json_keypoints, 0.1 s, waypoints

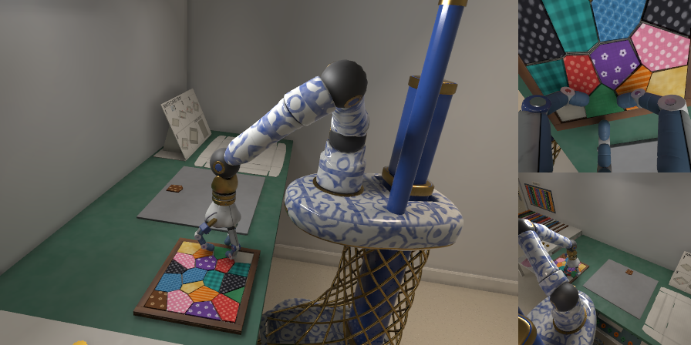R 423 181 22, -1 2 -100, 50 -86 -2, 43, tips 0 -32 134, 24 13 133, -25 14 133. Base. Camera 458 964 594, -14 -91 -40, -99 11 9
{"arm": {"points": [424.1, 178.8, 142.0, 406.6, 208.1, 22.7, 438.4, 153.6, 21.3], "thumb": [0.0, -32.1, 134.0], "index": [24.3, 13.1, 132.6], "middle": [-25.4, 13.9, 132.5]}, "base": [0.0, 0.0, 0.000]}

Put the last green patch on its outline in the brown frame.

{"arm": {"points": [430.7, 164.5, 159.6, 411.8, 196.0, 40.4, 446.5, 137.0, 38.9], "thumb": [0.0, -32.3, 134.1], "index": [28.1, 15.9, 133.6], "middle": [-27.6, 15.1, 133.1]}, "base": [0.6, 0.4, 0.000]}
